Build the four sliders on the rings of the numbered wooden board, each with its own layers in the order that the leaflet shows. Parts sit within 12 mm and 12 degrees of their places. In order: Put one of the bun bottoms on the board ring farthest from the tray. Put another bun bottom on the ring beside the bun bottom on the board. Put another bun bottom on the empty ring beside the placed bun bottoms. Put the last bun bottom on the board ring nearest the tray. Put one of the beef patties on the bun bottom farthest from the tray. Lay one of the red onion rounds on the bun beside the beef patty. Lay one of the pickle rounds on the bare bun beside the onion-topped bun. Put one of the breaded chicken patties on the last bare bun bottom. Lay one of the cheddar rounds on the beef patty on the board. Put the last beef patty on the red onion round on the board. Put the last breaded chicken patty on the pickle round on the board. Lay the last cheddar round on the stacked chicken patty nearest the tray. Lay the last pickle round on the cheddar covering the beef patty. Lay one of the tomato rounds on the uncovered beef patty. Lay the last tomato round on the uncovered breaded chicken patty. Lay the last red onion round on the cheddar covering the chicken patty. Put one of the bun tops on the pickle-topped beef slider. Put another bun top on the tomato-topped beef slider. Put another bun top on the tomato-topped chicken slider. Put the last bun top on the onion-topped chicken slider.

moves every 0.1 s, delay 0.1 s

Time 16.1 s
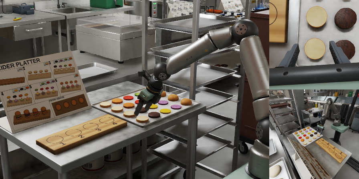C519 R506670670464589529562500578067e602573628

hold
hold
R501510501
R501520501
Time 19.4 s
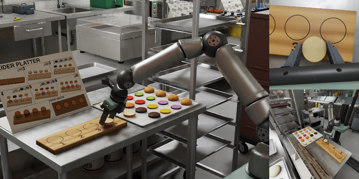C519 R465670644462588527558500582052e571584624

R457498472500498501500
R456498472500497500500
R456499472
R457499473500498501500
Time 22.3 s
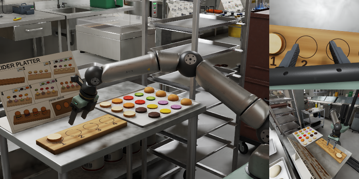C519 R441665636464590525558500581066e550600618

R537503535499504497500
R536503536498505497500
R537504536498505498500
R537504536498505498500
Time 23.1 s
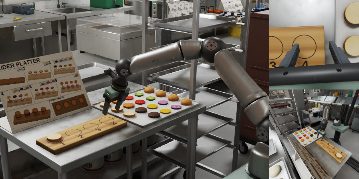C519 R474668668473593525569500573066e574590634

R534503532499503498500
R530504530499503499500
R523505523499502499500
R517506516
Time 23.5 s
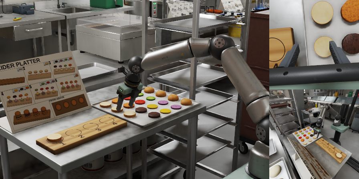C519 R488669682476594525572500569066e584589639

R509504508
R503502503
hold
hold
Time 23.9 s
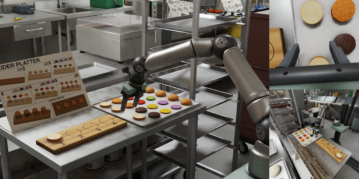C519 R491671685476594525572500569066e587590641

hold
R506500495500499500500
R513500490500496500500
R519499485500493500500
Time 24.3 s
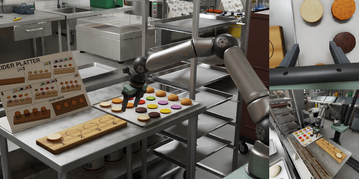C519 R493671683476594524571500570066e588589640

R521500483500492500500
R519500485500493500500
R515500489500495500500
R508500494
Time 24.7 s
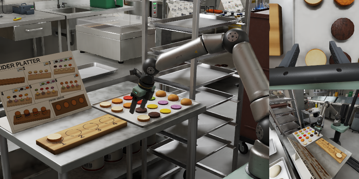C519 R502671677473594522563500578066e596583638

hold
hold
hold
hold
R501500498499496500500
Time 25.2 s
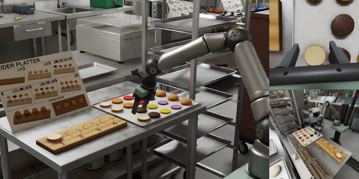C519 R503671676473594522562500578066e599581637

R503500497500492500500
R504500497500489500500
R504500496500486500500
R505500496500485500500
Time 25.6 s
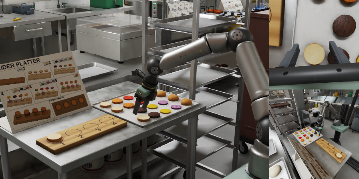C519 R504671675471594519553500584066e601582639

R504500495500484500500
R504500495500484500500
R504500496500486500500
R504500496500489500500
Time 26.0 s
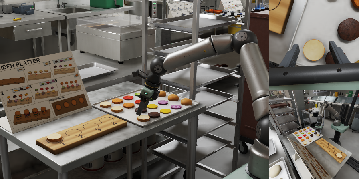C519 R506671673467594511532500595066e607585643

R503501497499492500500
R502500498
R501500499500499500500
hold
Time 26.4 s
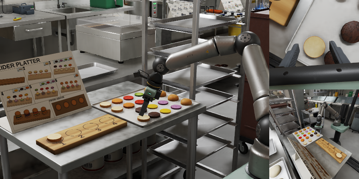C519 R507671672466594507520500598066e610587645

hold
R500511501
R500521500
R500520500
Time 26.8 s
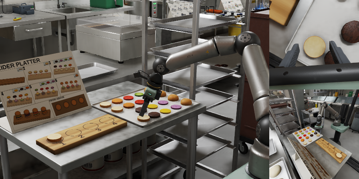C519 R507672672466594507520500598066e610588646

R500513500
R501507500
hold
hold
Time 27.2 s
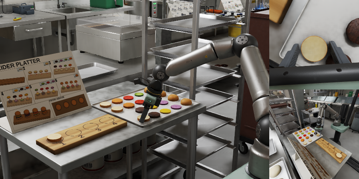C519 R507679672466594507520500598066e609590647

hold
R500500500500500500486
hold
hold
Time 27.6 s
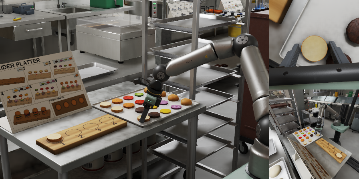C519 R507679672466594507520500598055e609590647

hold
R500497500
R500486500
R500476500
R500482500
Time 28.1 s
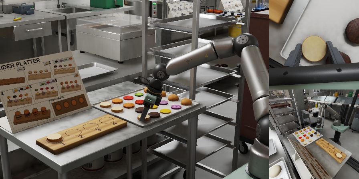C519 R507676672466594507520500598053e609589647

hold
hold
hold
R491500495
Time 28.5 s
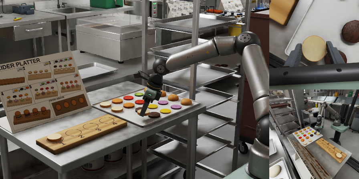C519 R507672672466594507520500598053e610587645

R480500489
R469499482
R462498478
R457499475
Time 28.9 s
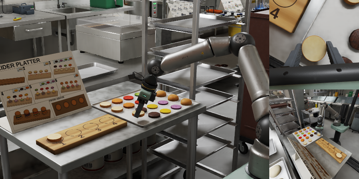C519 R499672667466594507520500598053e603588645

R456499473500499500500
R454498472
R454499473
R454498473
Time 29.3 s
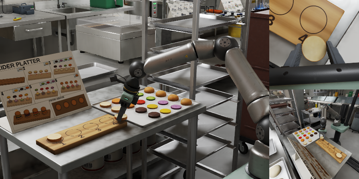C519 R480671656466594506519500598053e586592642

R455498473
R454498473
R454499473
R454499473
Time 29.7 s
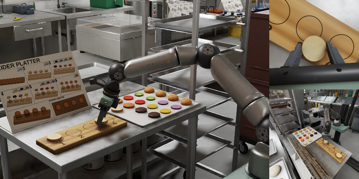C519 R459670644467594506519500598053e568598636

R455499474
R461503477
R469507482500499500500
R481510489
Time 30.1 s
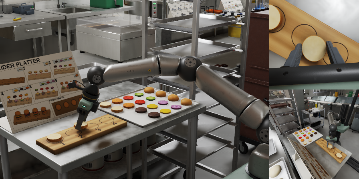C519 R440671632467594506519500598053e550608625

R491510495
R498506499
hold
hold
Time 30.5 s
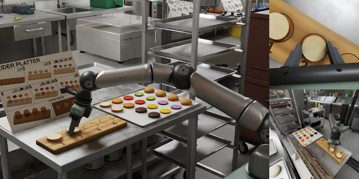C519 R435675629467594506518500598053e545614621

hold
R500500500500500500514
hold
hold
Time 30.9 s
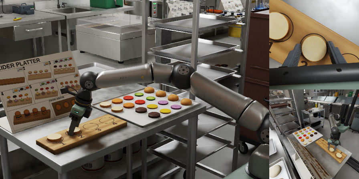C519 R435675629467594506518500598067e545613622

hold
R500498500
R501489501
R503480505500501500500
R509476516500503500500
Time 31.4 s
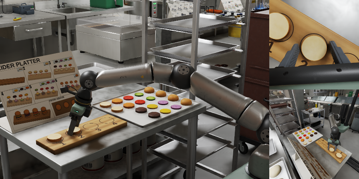C519 R435673629467594506518500598067e545613621

R516479528500505500500
R522489538500508500500
R525499543500510500500
R526504546500512500500
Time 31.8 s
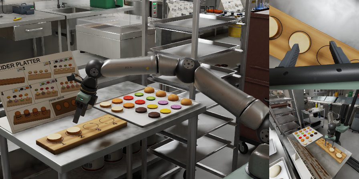C519 R442664641467594509526500597067e551608626

R527504546500513500500
R527504546500513500500
R527504546500514500500
R527503545500514500500
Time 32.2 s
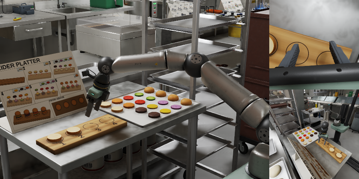C519 R453666661469594515544500590067e560605634

R527504546500514500500
R527504546500513500500
R527504545500512500500
R525504543500510500500
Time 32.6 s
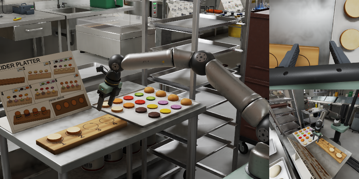C519 R465668681473594521561501579067e567605640

R522504538500509499500
R517505529501506499500
R512506520501503500500
R506505511
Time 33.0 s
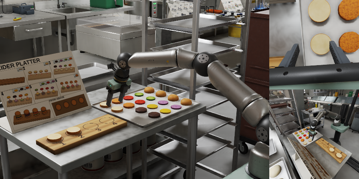C519 R475670698476594524571500570067e570607644

R502502503
hold
hold
R499510500
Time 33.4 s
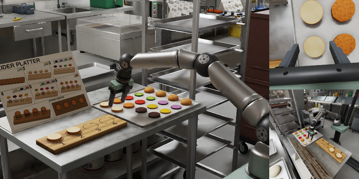C519 R477671700476594525572500570067e571608645

R499519499
R500519499
R501513500
R500507500
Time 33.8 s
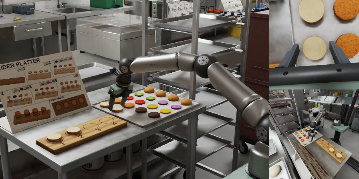C519 R477677700476594525572500569067e571610646

hold
hold
hold
R500500500500501500485
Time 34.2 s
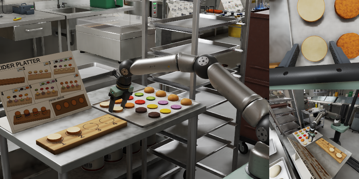C519 R477679700476594525572500569067e571611646

hold
hold
hold
hold
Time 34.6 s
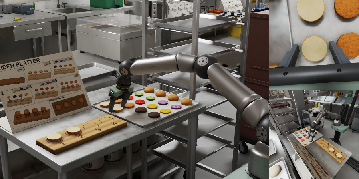C519 R477679700477594525573500569065e571611646

hold
R500497500
R500486500
R500476500
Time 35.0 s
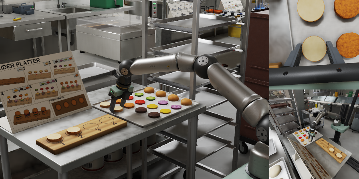C519 R477678700477594525573500569053e571610646

R500482500
hold
hold
hold
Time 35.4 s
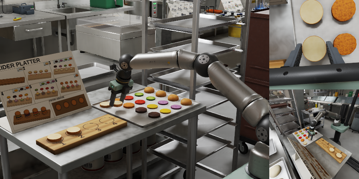C519 R477672700476594525572500569052e571608645

R496500490
R490499479
R484498468500499500500
R481499460
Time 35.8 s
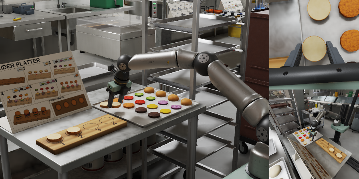C519 R474671694476594525572500569052e570607643

R480499455
R478497452
R478498452
R477498452500499500500
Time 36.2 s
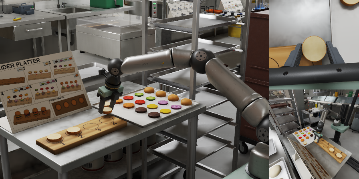C519 R464671674476594525572500569052e566602637

R477498452e483494478
R478499453
R481502458
R485507467
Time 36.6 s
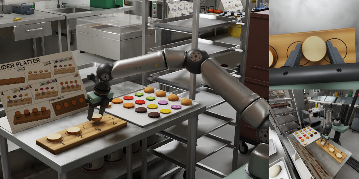C519 R455670653476594525571500570052e558600628

R491510480499499500500
R496510491
R499506498
hold
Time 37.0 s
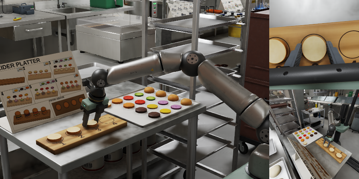C519 R451674646476594524571500570052e554601624

hold
hold
R500501500500500500514
hold
hold
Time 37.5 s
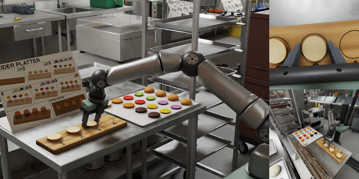C519 R451674645476594524571500571067e554601624

hold
R500494501
R500483503
R502477512501501501500
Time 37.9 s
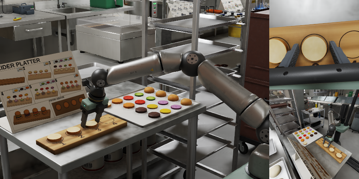C519 R451672646476594524571500571066e554601624

R504477526
R506484539502500502500
R507496548503500503500
R507502552504500504500
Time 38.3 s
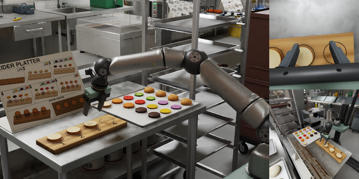C519 R453664659474593526571500570066e557600626

R507504553505500504500
R508504553505500505500
R508504553505501505500
R508504552505501505500
